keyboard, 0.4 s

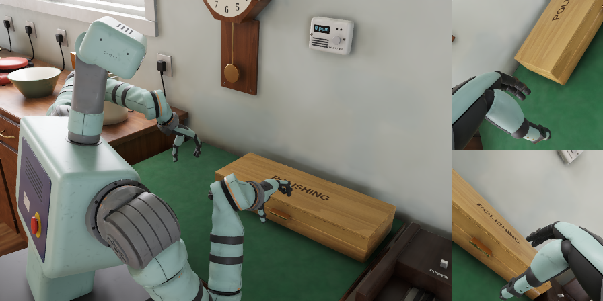R 122 590 881, 34 88 33, 63 -48 61, 80, tips 12 -7 104, 18 85 105, 3 85 105. L -119 601 1164, -4 100 -3, -84 -5 -54, 60, tips 12 -3 105, 18 -75 105, 3 -75 105. Base. Camera 733, 0 45 89, 100 0 0

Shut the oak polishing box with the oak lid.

R> a1 r17 x1 L> r17 s1
